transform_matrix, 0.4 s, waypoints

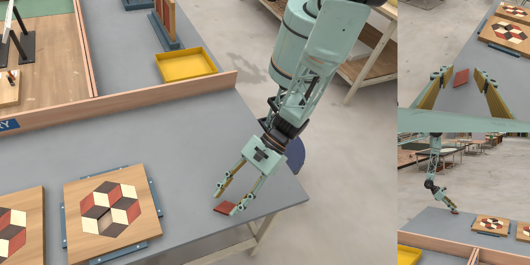R 526 -611 56, 25 -66 -71, -94 -34 -1, 70. Base. Camera 892 -891 928, -60 25 -76, 34 94 5
matrix: 0.237 -0.939 0.249 0.526 -0.672 -0.343 -0.656 -0.611 0.702 -0.012 -0.712 0.056; gripper: 0.070
base: 0.000 0.000 0.000

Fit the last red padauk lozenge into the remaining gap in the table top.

matrix: 0.235 -0.942 0.241 0.529 -0.672 -0.336 -0.659 -0.607 0.702 -0.007 -0.712 0.037
base: -0.001 0.000 0.000
